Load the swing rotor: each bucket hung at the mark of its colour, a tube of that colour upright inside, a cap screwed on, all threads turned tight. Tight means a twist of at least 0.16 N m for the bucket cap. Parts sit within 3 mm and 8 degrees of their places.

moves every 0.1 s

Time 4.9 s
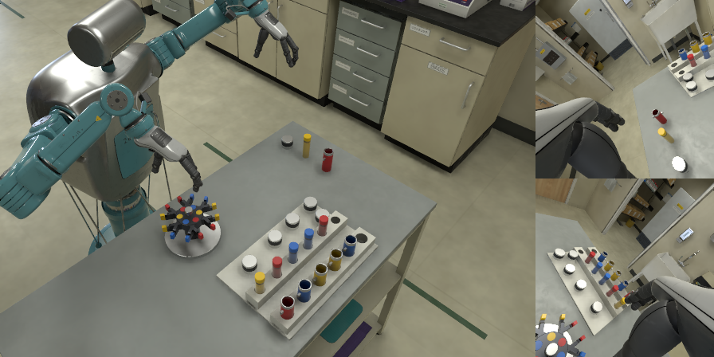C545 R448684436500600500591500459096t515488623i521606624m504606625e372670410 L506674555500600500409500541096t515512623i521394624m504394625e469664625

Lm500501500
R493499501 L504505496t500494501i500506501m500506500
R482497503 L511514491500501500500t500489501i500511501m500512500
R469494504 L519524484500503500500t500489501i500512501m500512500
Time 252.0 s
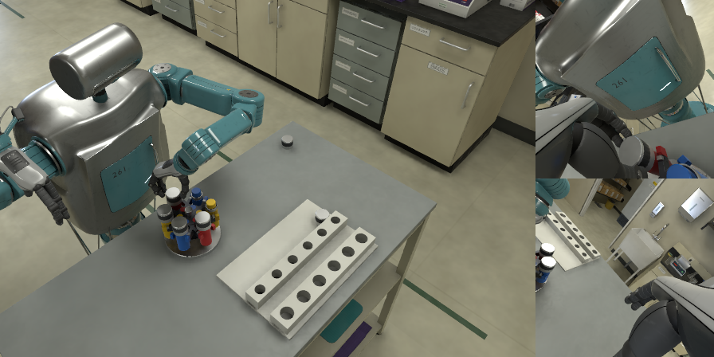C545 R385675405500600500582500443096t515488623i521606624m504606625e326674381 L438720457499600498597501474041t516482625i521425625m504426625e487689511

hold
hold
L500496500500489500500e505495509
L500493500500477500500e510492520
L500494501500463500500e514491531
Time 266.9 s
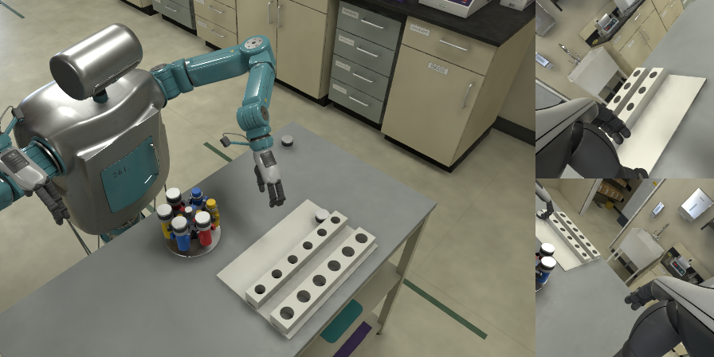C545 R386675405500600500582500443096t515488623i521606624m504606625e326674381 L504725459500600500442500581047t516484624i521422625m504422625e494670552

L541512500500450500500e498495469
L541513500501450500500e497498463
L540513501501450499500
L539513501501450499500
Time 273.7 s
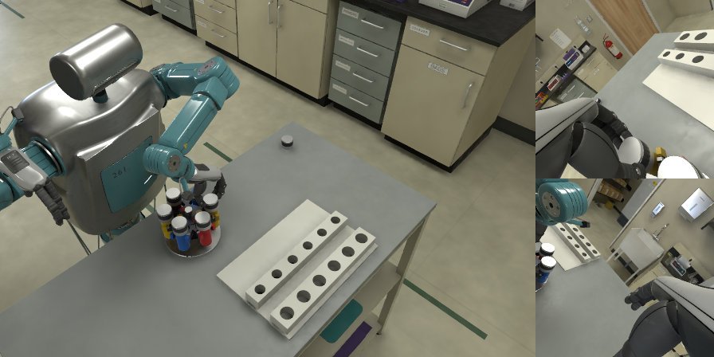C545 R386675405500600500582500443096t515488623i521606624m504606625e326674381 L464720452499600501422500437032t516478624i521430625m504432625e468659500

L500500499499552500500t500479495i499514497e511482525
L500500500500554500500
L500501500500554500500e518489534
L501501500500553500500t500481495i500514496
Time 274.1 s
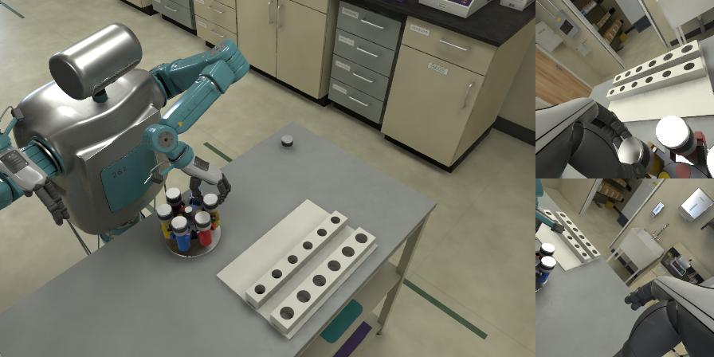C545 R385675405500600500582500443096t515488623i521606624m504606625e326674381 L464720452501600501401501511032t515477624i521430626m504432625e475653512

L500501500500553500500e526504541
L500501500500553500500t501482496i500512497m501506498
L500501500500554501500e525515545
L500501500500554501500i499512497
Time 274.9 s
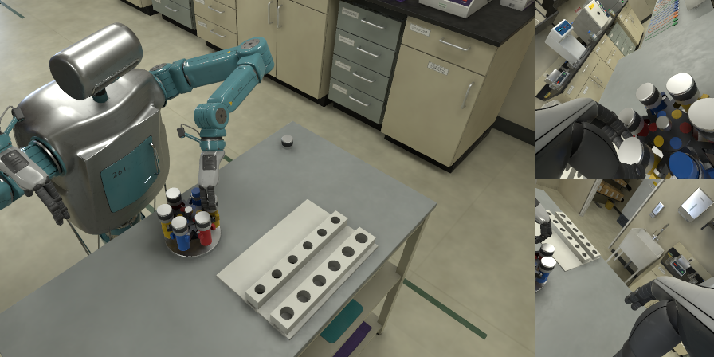C545 R386675405500600500582500443096t515488623i521606624m504606625e326674381 L464720452501600500505500600032t515478624i521430625m505432625e492666542

L501501500499543500500e507522502
L501501500500544500500
L500501500500547500500
L500501500500550500500
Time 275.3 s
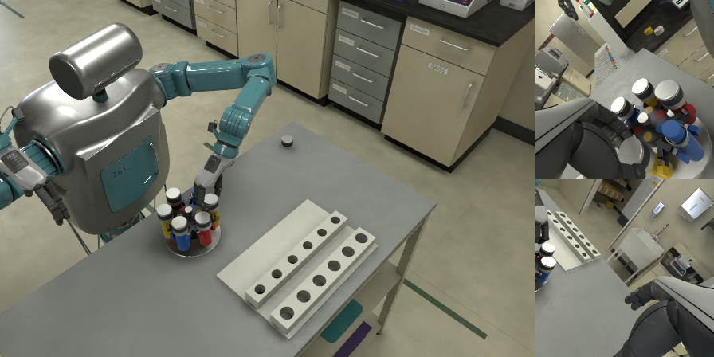C545 R385675405500600500582500443096t515488623i521606624m504606625e326674381 L464720452501600498565501576032t515478624i521430625m505432625e495677540

L500501500500552500500e496518461
L499501500500553500500
L499501500500552500500
L500501500501548499500
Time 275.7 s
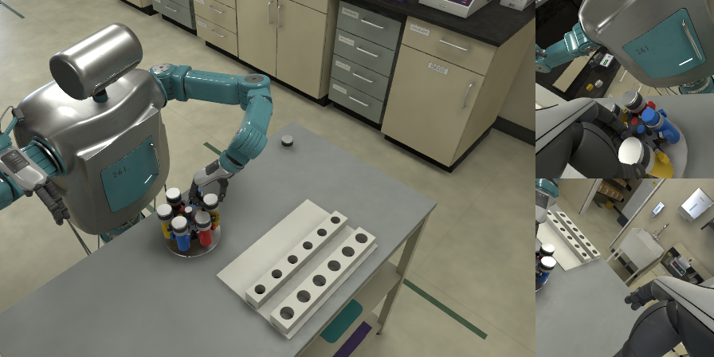C545 R386675405500600500582500443096t515488623i521606624m504606625e326674381 L464720452498600498599502510032t515478624i521430625m505432625e492684523

L499501500501539499500e483499462
L499501500501530499500t501486497i499509498m500505499
L500501500500517499500t500495499i500503499m500502499
Lt500501500i500499500m500499500
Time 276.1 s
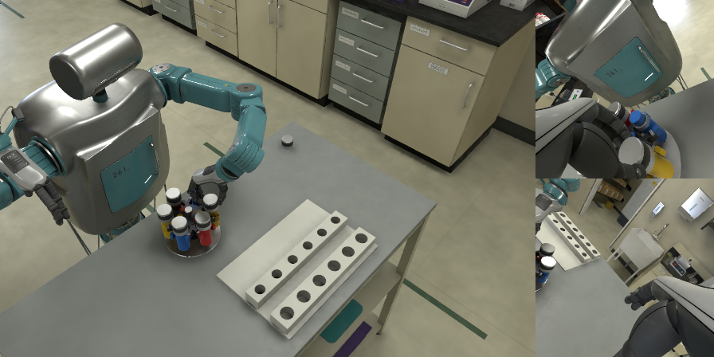C545 R385675405500600500582500443096t515488623i521606624m504606625e326674381 L463720452498600498597502475033t516479624i521429625m504432625e487684511

L500501500501501499500i500499500m500498500
Lt499501500i500498500m500498500
Lt499502500i500498500m500497500
Lt500503500i500497500
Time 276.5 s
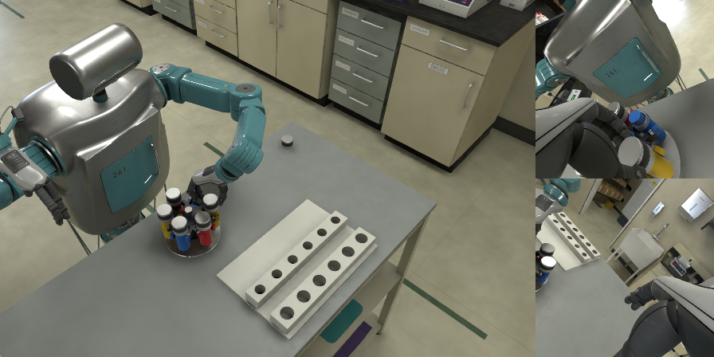C545 R385675405500600500582500443096t515488623i521606624m504606625e326674381 L463721452498600499597501474039t515481624i521427625m504428625e486684511

Lt500502500i500498500
Lt500501500i500499500m500497500
Lt500499500
hold
hold
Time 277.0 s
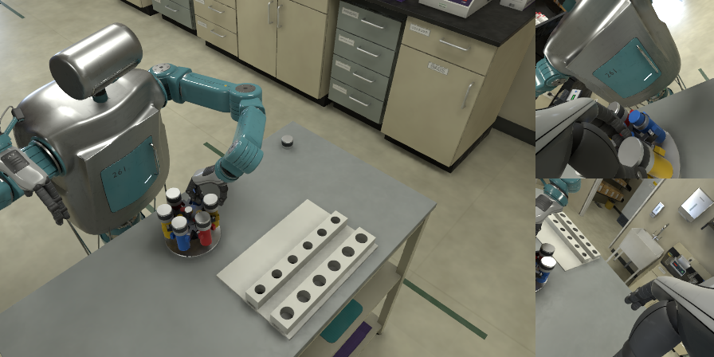C545 R385675405500600500582500443096t515488623i521606624m504606625e326674381 L463721452499600499597501474041t515482624i521425625m504425625e486684511

L500496500500490500500
L500493500500478500500
L501493501500465500500e515494532
L501496500500456500500e517493543
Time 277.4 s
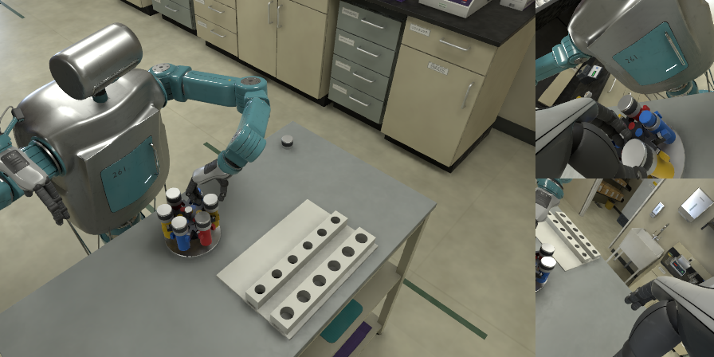C545 R386675405500600500583500443096t515488623i521606624m504606625e326674381 L464718452500600499599500512041t515482624i521425625m504425625e490683518

L500498500500449500500e516492548
L500499500499446500500
L500499500499446501500e506481544
L500499500499448501500
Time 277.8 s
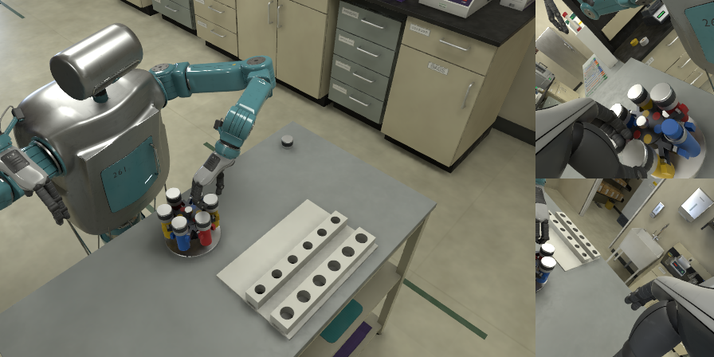C545 R386675406500600500583500443096t515488623i521606624m504606625e326674381 L464718451501600499562500578041t515482624i521425625m504425625e495677537

Re500500500 L500499500499451501500e493463526
L500500500499454501500
L500500500500456500500
L499499500500457500500
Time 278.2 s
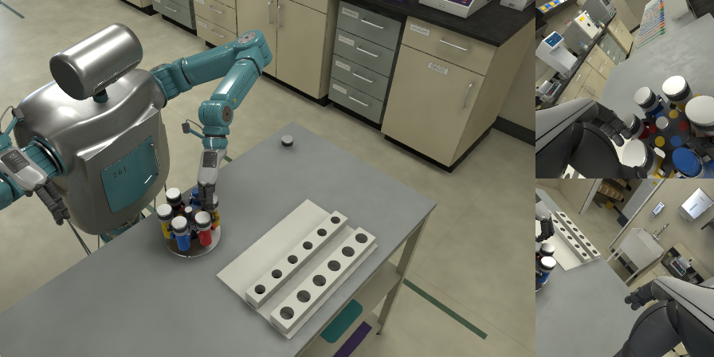C545 R386675405500600500582500443096t515488623i521606624m504606625e326674381 L464718452501600500500500600041t515482624i521425625m504425625e490662544

L499499500500456500500e482467487
L500500500499452501500
L500500499499447500500e475471466
L500499499500445500500
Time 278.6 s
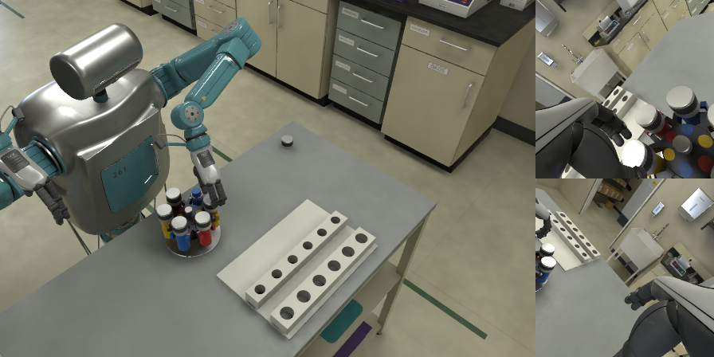C545 R386675406500600500582500443096t515488623i521606624m504606625e326674381 L464718452501600500434501575041t515482624i521425625m504425625e482649534

L500499499500445500500e468480455
L500500500500445500500
L500500500501445500500e468493456
L499501500501448500500
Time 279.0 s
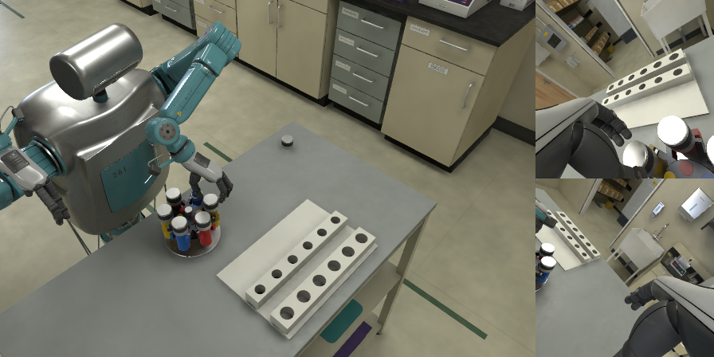C545 R386675405500600500582500443096t515488623i521606624m504606625e326674381 L464717451501600501400501505041t515482624i521425625m504425625e469643516

L498503500500453500500t500498500i500502500m500502500e486513466
L498506501500465500500t500495500i500505500m500505500e500522475
L500507500501478500500i500505500m500505500e506522484
L500505500501489500500t500495500i500505500m500505500e505514492
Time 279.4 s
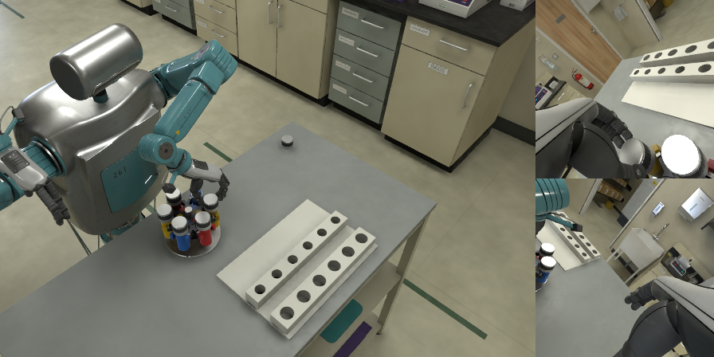C545 R386675405500600500582500443096t515488623i521606624m504606625e326674381 L464719452500600501408501460035t515479624i521428626m504429625e467650505

L499503500500497501500t501492498i500506498m500502499
L499502500500509500500t502481495i499512497m500504498e506503503
L500502500500522500500t503473491i499517495m500507497
L500501500500534501500t502473492i499518495
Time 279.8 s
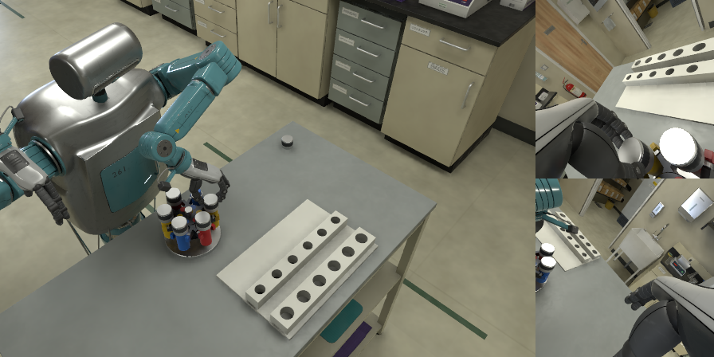C545 R385675405500600500582500443096t515488623i521606624m504606625e326674381 L464720452500600501402501479031t516476624i521429625m504430625e470651506

L500501501500544501500i499519495m501509498e524503529
L500501501500550500500
L500501500500552500500
L500501500500553500500t501476493i499517496m500507498
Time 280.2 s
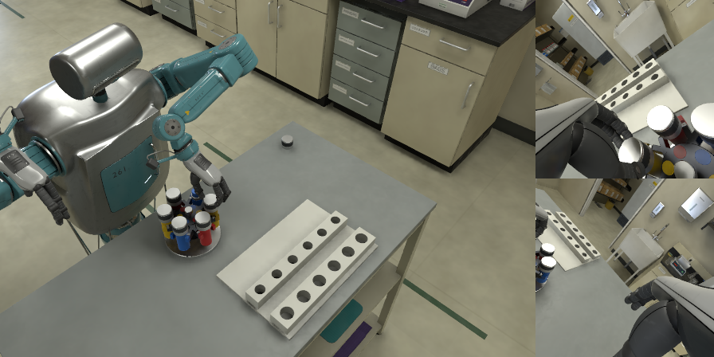C545 R385675406500600500583500444096t515488623i521606624m504606625e326674381 L464720452501600501413501549031t516476624i522429625m504431625e480653520

L500501500500553500500t501478494i499516496e526516545
L500501500500553501500t501479495i499514497m500506498
L501501500500553501500t501481495e520523541
L501501500499550501500t501482495i499513496m501505498
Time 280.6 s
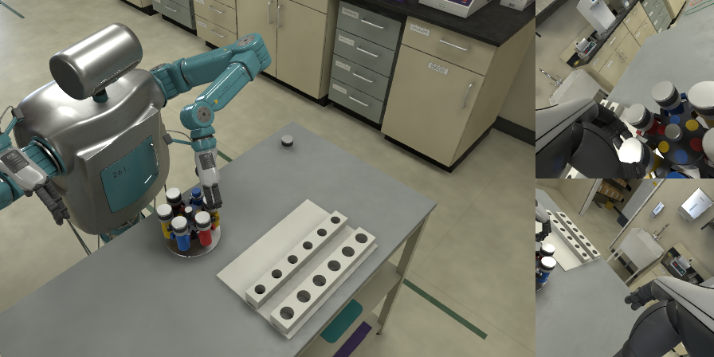C545 R385675406500600500583500443096t515488623i521606624m504606625e326674381 L464720452501600500473500596032t516477624i521429625m503431625e490661538

L501501500499546501500t500483496i499512497
L501501499500544501500
L501501499500543500500t500481495i499513497e507522500
L501501499500543500500t501480494i499514496
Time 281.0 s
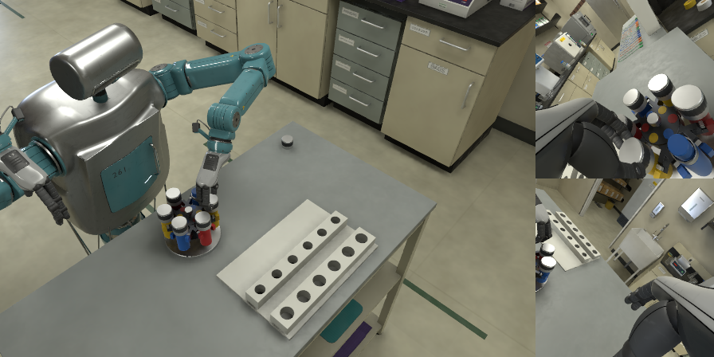C545 R385675406500600500582500443096t515488623i521606624m504606625e326674381 L464720452501600499536500593032t516477624i521429625m504431625e494671543

L500501499500546500500t501479494
L500501499500551501500m500506498e501526472
L500501499500553501500t500478494i499515496
L500501499500553500500i499516496
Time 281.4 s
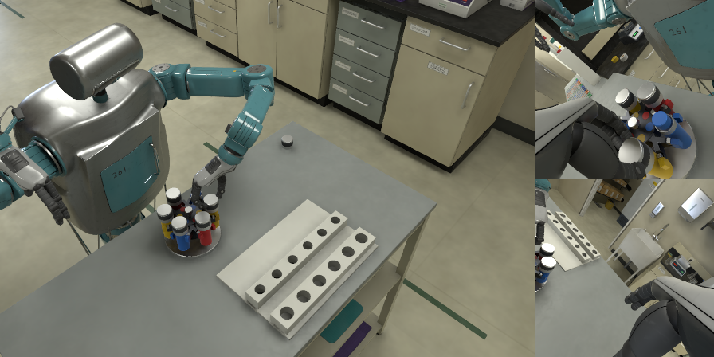C545 R385675406500600500582500443096t515488623i521606624m504606625e326674381 L464720452500600498589501545031t516476624i521429625m503431625e494682532

L499501499501551500500e486508454
L499501499501547500500
L499501499501539500500
L499501499501529500500t500483496i500512497m501505499e485498472
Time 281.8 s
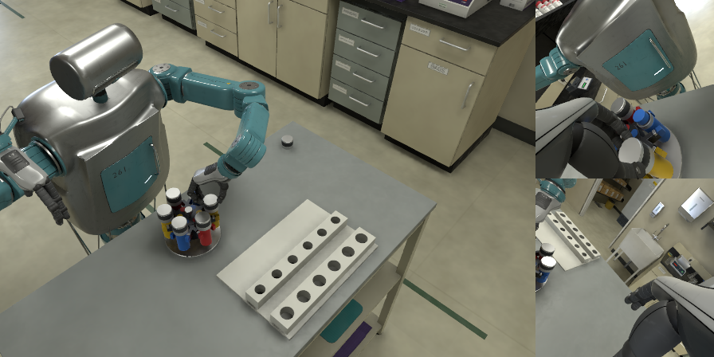C545 R386675405500600500582500443096t515488623i521606624m504606625e326674381 L464720452498600498599501484031t516476624i521429625m503431625e488684515

L499501500501517500500t500494499i500504499m500502499
Lt500501500i500499500m500499500
Lt500501500
Lt500501500i500498500m500498500
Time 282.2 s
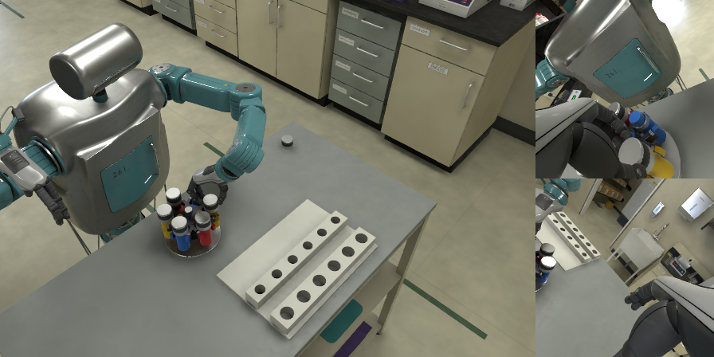C545 R386675405500600500582500443096t515488623i521606624m504606625e326674381 L464720452498600499597501474035t516479624i521428625m503429625e486684511

Lt500502500i500498500m500497500
Li500498500
hold
hold
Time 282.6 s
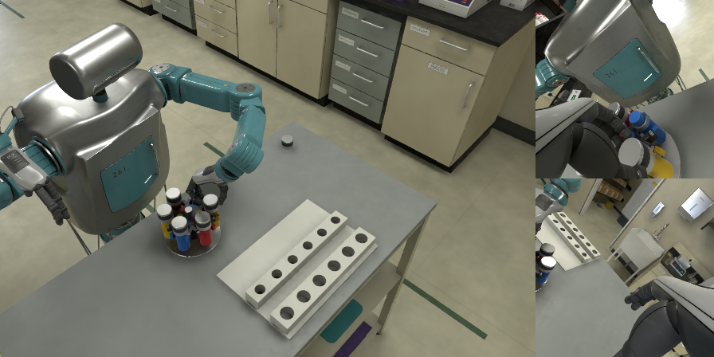C545 R385675405500600500582500443096t515488623i521606624m504606625e326674381 L464720452498600499597501474039t516481624i521426625m503427625e486684511

hold
L500496500500490500500i500501500
L500493500500478500500
L501494500500465500500e515495532
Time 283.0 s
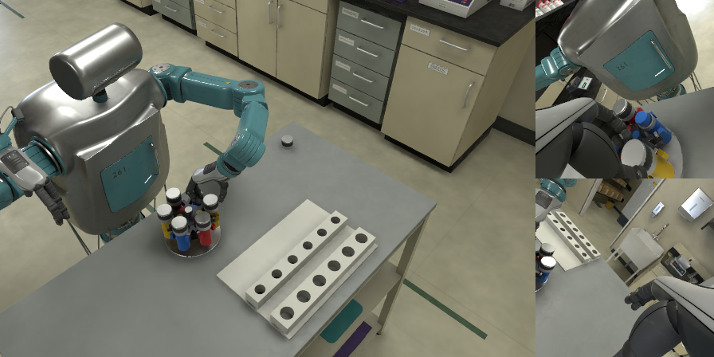C545 R385675405500600500582500443096t515488623i521606624m504606625e326674381 L464718451499600499600501496039t516481624i521426625m503427625e488683514

L501496500500455500500e517494542
L500497500500449500500m500499500e516493548
L500498501499447500500t499500500i500499500
L500500501499447501500e506480544
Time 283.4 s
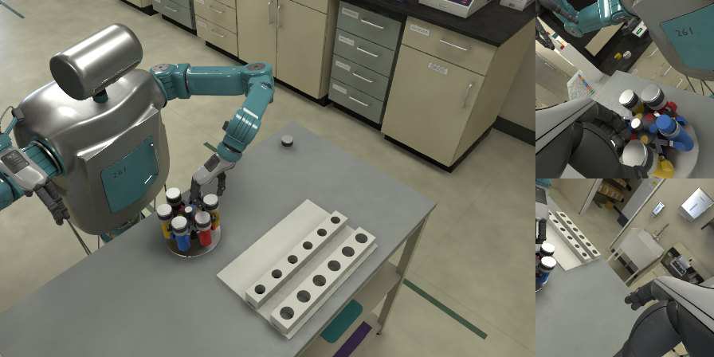C545 R386675405500600500583500443096t515488623i521606624m504606625e326674381 L464718452501600499576500565040t516481624i521426625m503426625e494680532

L500499500499448501500m501499500
Re500500500 L499499500499451501500e493463526
L499500500499454500500
L500500500500456500500
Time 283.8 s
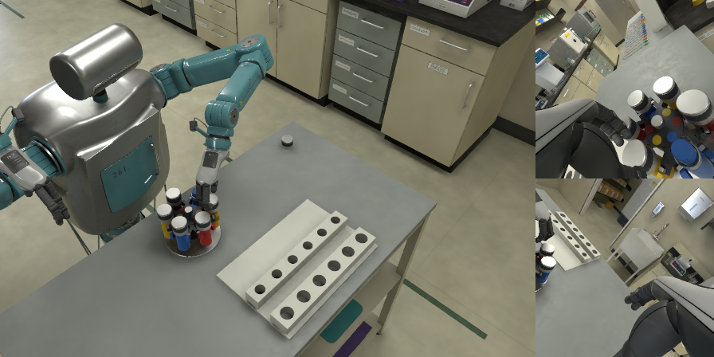C545 R386675405500600500582500443096t515488623i521606624m504606625e326674381 L464718452502600499516501599040t515481624i521425625m504425625e492665544

L500499500500456501500
L500499500500455501500
L500500500500452500500e480470477
L499500499500448500500
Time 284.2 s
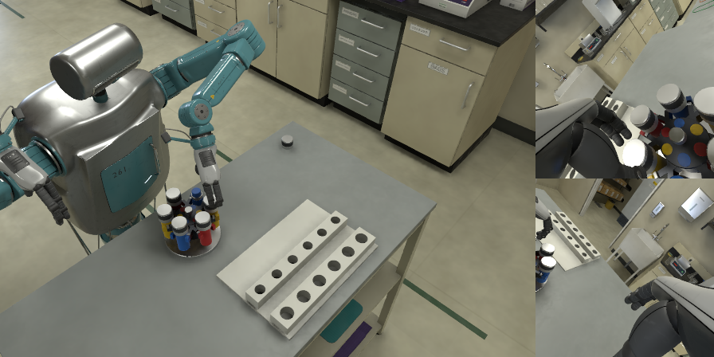C545 R386675406500600500582500443096t515488623i521606624m504606625e326674381 L464718452501600500450500587041t515481624i521425625m504425625e485652539

L499499499500445500500e471474458
L500499499500445500500
L500500500500445500500e467486455
L500501500500445500500
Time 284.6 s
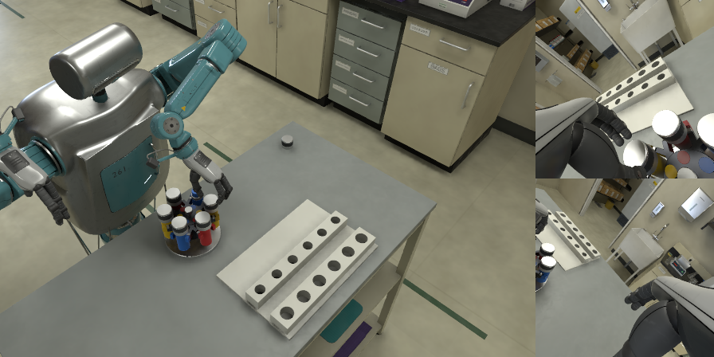C545 R386675405500600500582500443096t515488623i521606624m504606625e326674381 L464717452500600500403500524041t515481624i521425625m504425625e473644521

L499501500501448500500
L499503500501453500500t500498500i500502500m500502500e485513465
L499506500501465500500t500495500i500504500m500504500e498521474
L499507500500478500500i500504500m500504500e505521483
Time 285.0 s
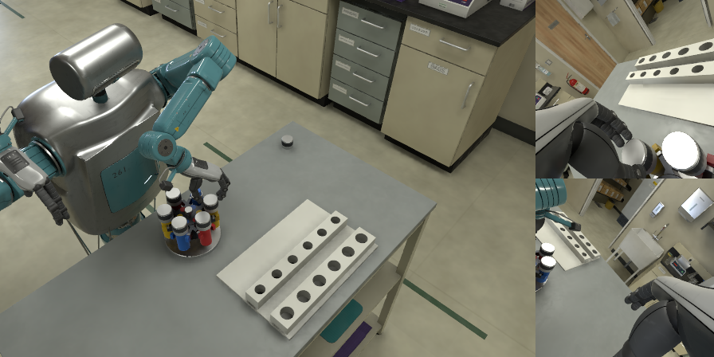C545 R385675405500600500582500443096t515488623i521606624m504606625e326674381 L464719452500600501406500465036t515478624i521427625m504428625e466648507

L500505500500489500500t500499500i500499500m500504500e504513491
L500503500500497500500t500497500i500503500m499500500e502505497
L500502500500509500500t501486497i499510498m500503499e507505503
L500501500500522500500t502476493i499516496m500506498
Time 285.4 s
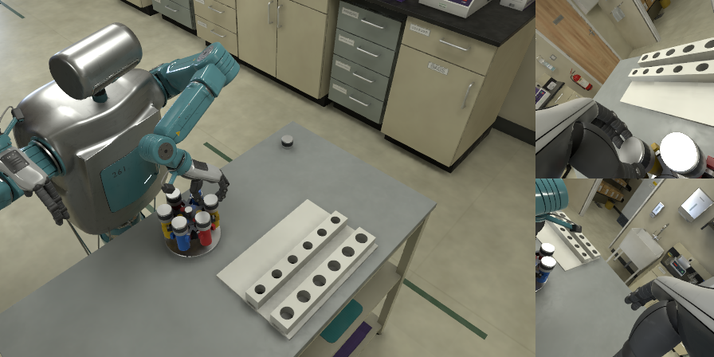C545 R385675405500600500582500443096t515488623i521606624m504606625e326674381 L464720452500600501405500468033t515476624i521428625m504430625e469652505

L500501500500534500500t502476493i499517496m501507498
L500500500500543500500t502476493i499517495
L500500500500549500500i499518495m500507498
L501501500500552500500m500507498
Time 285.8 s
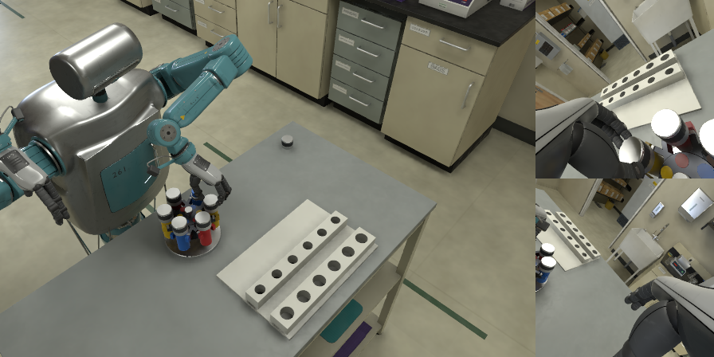C545 R385675405500600500583500443096t515488623i521606624m504606625e326674381 L464720452501600501405501532031t515476624i520428625m504431624e477652516

L500500500500553500500m500506498
L500500500500553501500t502477493i500516496
L500501500500553501500t502478493m501505498
L501501500500552500500t502479494i500515496e519522539
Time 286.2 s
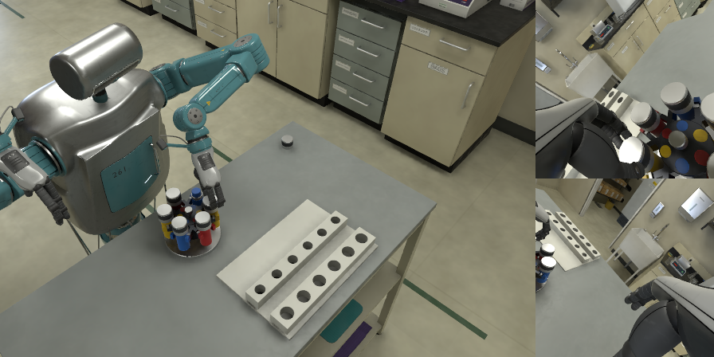C545 R386675406500600500583500444096t515488623i521606624m504606625e326674381 L463720452501600500455500589031t515476624i521428625m504430624e488660534

L501501500499549500500
L500500500499546500500m500505499
L501500500500544500500
L501501499500543500500e507522501
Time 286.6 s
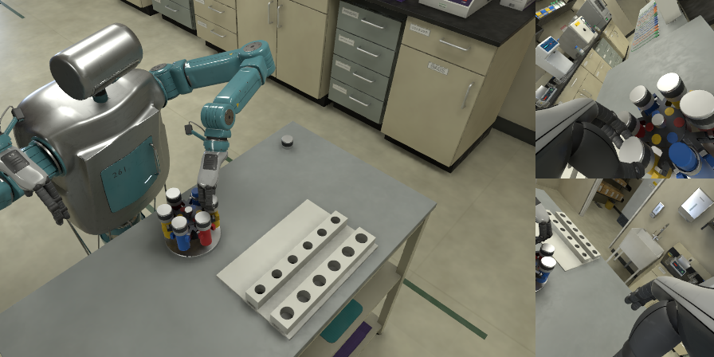C545 R386675405500600500582500443096t515488623i521606624m504606625e326674381 L464720452501600499520501598031t515476624i521428625m504430625e493669544

L500501499500544500500
L500501499500547500500
L500501499500551500500
L499501500500553500500e496519462
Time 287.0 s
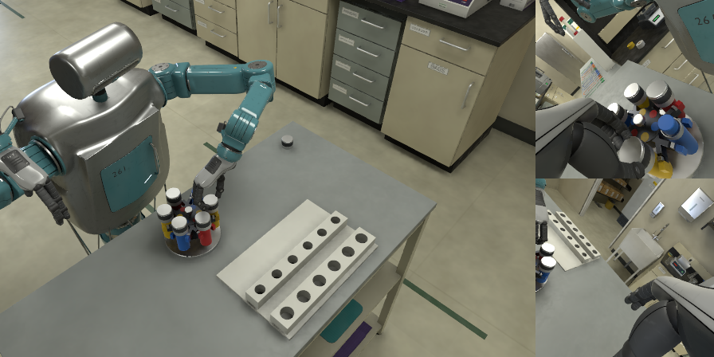C545 R386675405500600500582500443096t515488623i521606624m504606625e325674381 L464720451500600498579501562031t515476624i521428625m504430625e495680536

L499501500500553500500
L499500500500551500500
L499500500500548499500e483502455
L499500500500540499500
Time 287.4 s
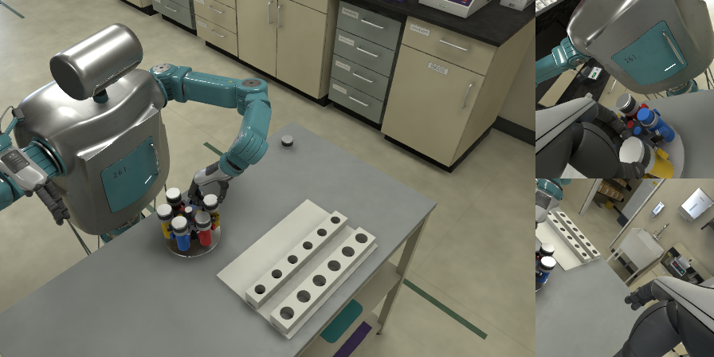C545 R386675405500600500582500443096t515488623i521606624m504606625e326674381 L464720451498600498600502495031t515476624i521428625m504430625e490684518

L499500500501530499500t501485497i499511498m500503499
L499500500501517499500t500495499i500504499m500501499
Lt500501500i500499500m500499500
Lt500501500i500499500m500499500
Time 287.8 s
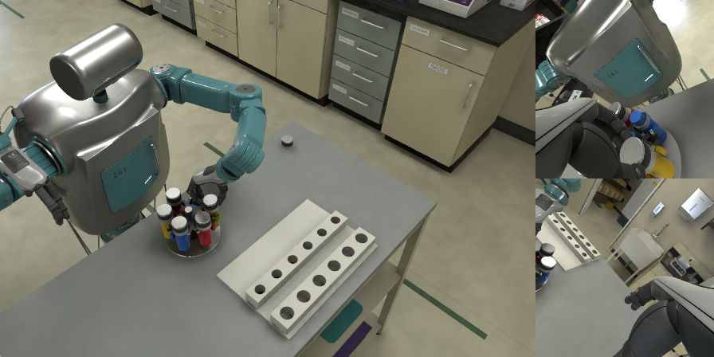C545 R386675405500600500582500443096t515488623i521606624m504606625e326674381 L464720451498600499597502474035t515478624i521427625m504430625e486684510

Lt500501500i500498500m500498500
Lt500501500i500498500m500497500
Lt500502500i500498500
Li500499500
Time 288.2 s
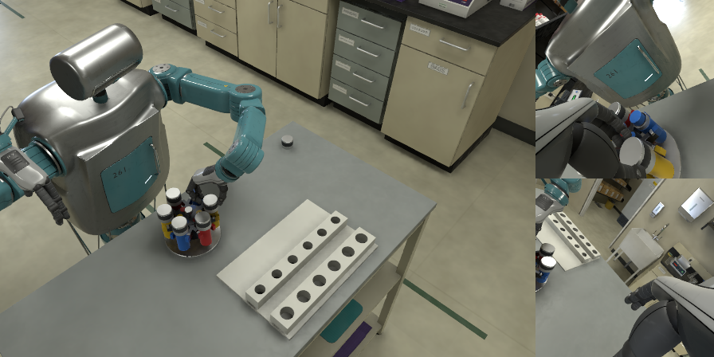C545 R385675405500600500582500443096t515488623i521606624m504606625e326674381 L464720451498600499597502474039t515480624i521425625m504427625e486684510

Lt500501500i500501500
hold
hold
L500497500500490500500
L500494501500478500500e510495519
